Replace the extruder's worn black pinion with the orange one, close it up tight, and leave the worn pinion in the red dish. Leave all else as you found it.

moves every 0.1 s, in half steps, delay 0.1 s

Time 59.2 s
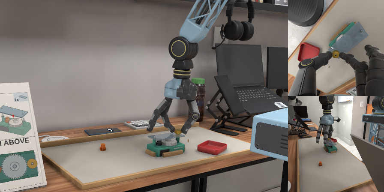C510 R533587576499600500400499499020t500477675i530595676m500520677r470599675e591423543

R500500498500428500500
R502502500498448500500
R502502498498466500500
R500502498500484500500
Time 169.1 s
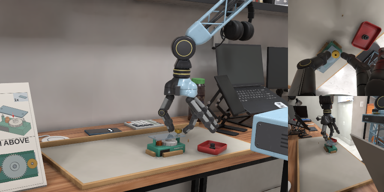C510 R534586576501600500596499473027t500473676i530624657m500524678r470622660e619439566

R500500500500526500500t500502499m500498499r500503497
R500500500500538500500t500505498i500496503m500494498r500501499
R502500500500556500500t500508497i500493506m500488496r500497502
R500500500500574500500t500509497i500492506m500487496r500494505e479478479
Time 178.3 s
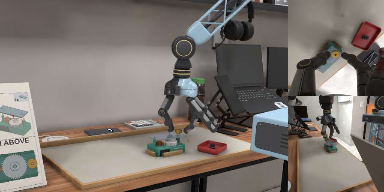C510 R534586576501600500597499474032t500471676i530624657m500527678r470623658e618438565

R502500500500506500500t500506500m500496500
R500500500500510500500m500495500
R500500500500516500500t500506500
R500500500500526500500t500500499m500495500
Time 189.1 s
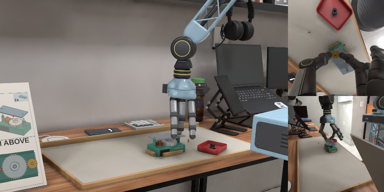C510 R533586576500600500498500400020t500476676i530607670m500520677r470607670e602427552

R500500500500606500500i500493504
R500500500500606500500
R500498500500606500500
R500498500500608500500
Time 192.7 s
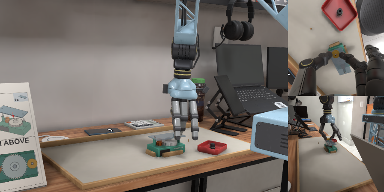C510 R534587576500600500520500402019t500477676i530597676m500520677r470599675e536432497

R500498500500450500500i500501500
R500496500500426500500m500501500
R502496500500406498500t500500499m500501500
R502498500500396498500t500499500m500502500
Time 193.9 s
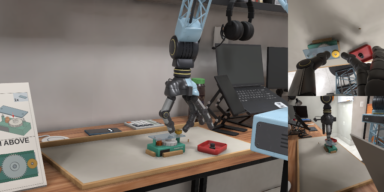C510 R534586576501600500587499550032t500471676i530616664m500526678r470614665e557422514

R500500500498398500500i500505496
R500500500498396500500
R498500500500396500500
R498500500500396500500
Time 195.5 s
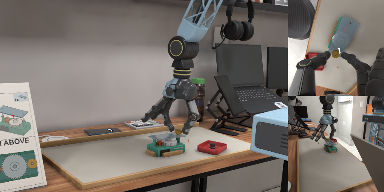C510 R533586576500600500416500554031t500471676i530625657m500526678r470624657e579420532

R500500500500516502500t500505500m500496500
R500500500500526502500t500501500m500499500
R502500502500538500500t500504498i500498501m500495498r500498502
R500500500500556500500t500507497i500494505m500489496r500493506
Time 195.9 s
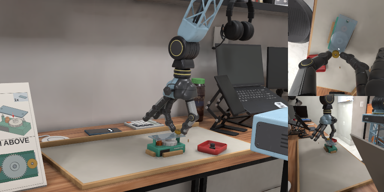C510 R534586576499600500423499564023t500475676i530625657m500522678r470624657e578420532

R500500500500574500500t500509496i500493506m500487495
R502500500500590500500t500508497i500492506m500489496r500492506
R500500500500600500500t500509497i500492506m500488496r500492506
R500500500500604500500i500492506r500492506
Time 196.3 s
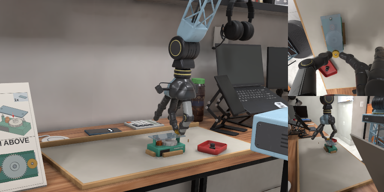C510 R534587576499600500465500594019t500477675i530617663m500520677r470617663e572419527

R502500500500606500500i500492505r500492505
R502500500500606500500i500492505r500492505
R502500500500606498500i500492505r500493504
R500500500500606498500i500492505r500492504
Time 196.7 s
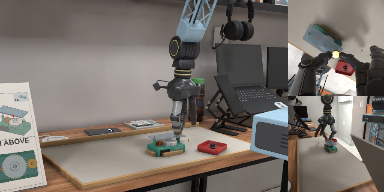C510 R534587576500600500541500591019t500477675i530607670m500520677r470607670e565420521

R500500500502604500500
R502500500502590500500i500497501r500494503
R502500500500572500500i500499500r500495502
R500500500500552500500
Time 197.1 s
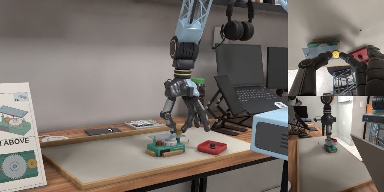C510 R534587576500600500592500540019t500477675i530599675m500519677r470599674e556422514

R502500500500534500500i500497501r500497501
hold
R500500500500504498500i500496501
hold
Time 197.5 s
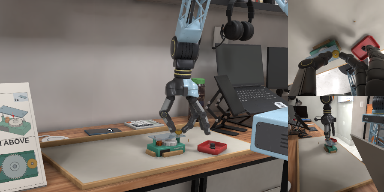C510 R534587576500600500599500513019t500477675i530597675m500519677r470595676e553423512

hold
R502500500500494500500t500506499m500493498
R502500500500486500500t500502499m500498499
R502500500500470500500t500500499m500501500
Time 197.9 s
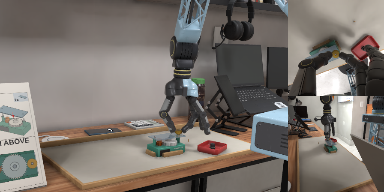C510 R534587576501600500599499514019t500476675i530594676m500519677r470594676e553423511

R500498500500454500500t500500499
R500498502500440500500t500499500m500501500
R500498502500434500500m500501500
R500500500500432500500t500497500m500503500
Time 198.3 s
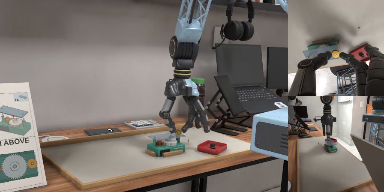C510 R534587576501600500590499544023t500475675i530594676m500521677r470594676e556422514

R500502500500432500500
R500502500500432500500t500498500
R500502500500438500500i500515493m500502500r500514493
R500502500500460500500i500520489m500502500r500517491
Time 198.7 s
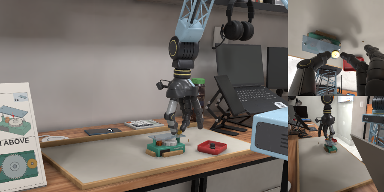C510 R534587576501600501558499582028t500472675i530594676m500524677r470594676e561421518

Rm500502501r500517490
Ri500515489r500516489
Rt500499500i500512491r500513490
Rt500501501i500510492m500498500r500510492
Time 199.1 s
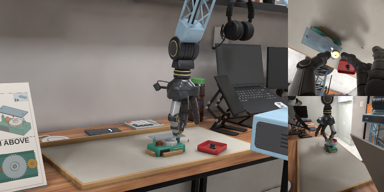C510 R534587576501600501542499591030t500472675i530615665m500526678r470615665e563421520

R500500500500502500500t500504501m500495500
R500502498502506500500t500508500m500495500
R500502498502510500500t500505500m500495500
R500502500500514500500t500500499m500495500
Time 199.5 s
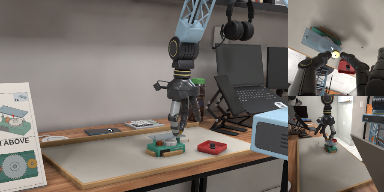C510 R534587576501600501544499590024t500475676i530624657m500522678r470625657e563421520

R500502502500522500500t500508497i500497502m500486495r500497502
R500502500500532500500t500517493i500493506m500473488r500494505
R500502498500550500500t500526489i500492506m500465481r500493506
R500502500500566500500t500524490i500492506r500492506
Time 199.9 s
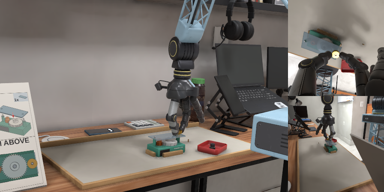C510 R534587576501600501557499582020t500477675i530622659m500520678r470622659e561421518

R500500500500574500500t500524490i500492506m500465482r500492506
R502500500500576500500i500492505r500492506e473508479
R502500500500576500500i500492505r500492505
R502500500502574500500i500492505r500492505
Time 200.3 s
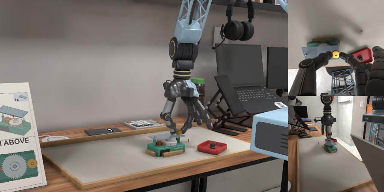C510 R534587576501600500590499543018t500478675i530611667m500519678r470612667e555422514

R500500500502562498500i500493504r500492505
R502500500500548498500i500493504r500492505
R502500502500540500500i500493504r500493504
R502500502500538500500
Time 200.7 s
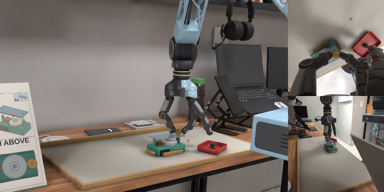C510 R534587575502600500600498498018t500477675i530602672m500519678r470602673e550424509

R502500502500538500500i500494503
R502502502500540500500
R502500502500540500500
R502502502500540500500
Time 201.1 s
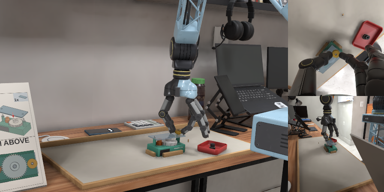C510 R534587575501600500595499470018t500477675i530596676m500519677r470598675e547426507

R502502502500540498500
R504500501500540498500
R504502499500540500500
R504502499500540500500
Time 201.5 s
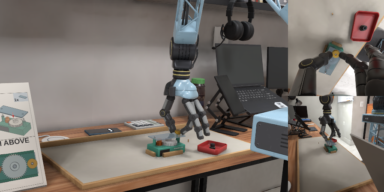C510 R534587575501600499580498441018t500477675i530595676m500519677r470598675e543428504

R502502500500538500500
R502502500500538500500
R504500499500540500500
R502502500500538498500
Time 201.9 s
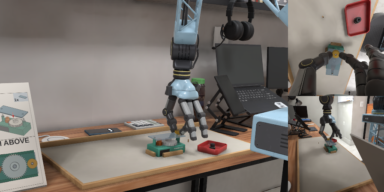C510 R534587575500600499563499423018t500477675i530595676m500519677r470598675e540429502

R502502498500524498500
hold
R502502498498502500500
hold
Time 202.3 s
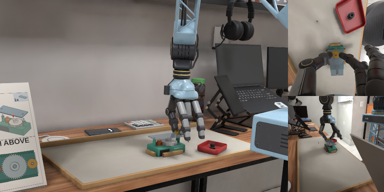C510 R534587576501600499548499413018t500477675i530595676m500519677r470598675e538431500

hold
R502502498500496500500t500518493m500473488r500499500
R502502498500494500500t500506498m500490497
R502500498500492500500t500499500m500500501r500501500
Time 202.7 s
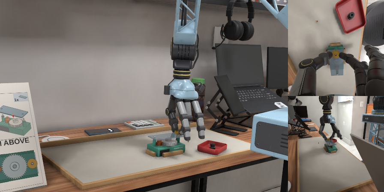C510 R534587576501600499549499413018t500477675i530595676m500519677r470598675e538431500

R502500498500492500500m500501500r500501500
R502496498
R502490500t500500499m500501499
R502476500t500498499m500503499
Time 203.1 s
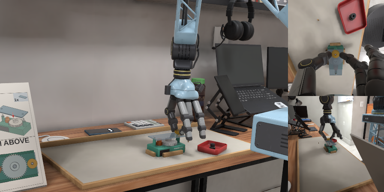C510 R534587575501600499553499415022t500475676i530595676m500521678r470599675e539430500

R500462498t500493500i500510495m500508500r500508495
R499448494502500502500t500490501i500517491m500511501r500515491
R498438488507502505500t500488501i500517490m500512501r500520487
R497432476512504513500t500488500i500516489m500512500r500515489e554446438
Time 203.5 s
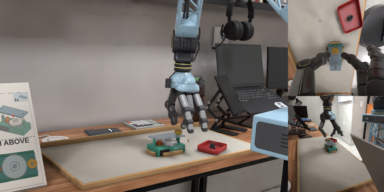C510 R534580575500600500553500415034t500470675i530604672m500528678r470606671e542426496

R498428470518504518500t500487500i500513490m500512500r500510492e569438428
R498432466521504519500t500487500i500510493m500512500r500505496e582436435
R500440468518506518500t500487500i500506495m500512500r500508493e590440448
R499452474514506514500t500492500i500503498r500505496
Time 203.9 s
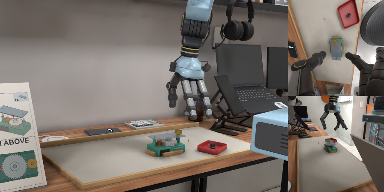C510 R533565569489599512550516415063t500455676i530621660m500542678r470620661e557413483

R499460480511504511500
R498470484509502509500i500501499
R499478490507502505500
R499490494
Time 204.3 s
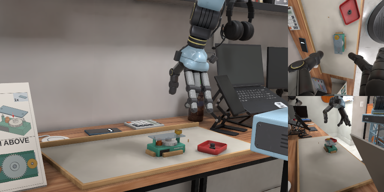C510 R533556565480596521545528415078t500448676i530624657m500550678r470624657e573405476

hold
R500500500500500500500
hold
hold
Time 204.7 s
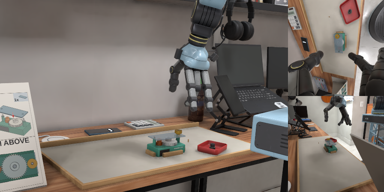C510 R533555564479595523544530415078t500448676i530625657m500550678r470624657e575404475

hold
hold
hold
hold
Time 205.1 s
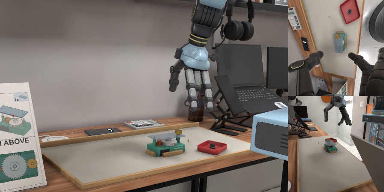C510 R533555564479595523544530415078t500448676i530625657m500550678r470624657e575404475

hold
hold
hold
hold
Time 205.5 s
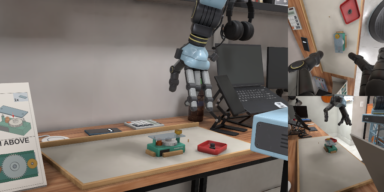C510 R533555564479595523544530415078t500448676i530625657m500550678r470624657e575404475

done
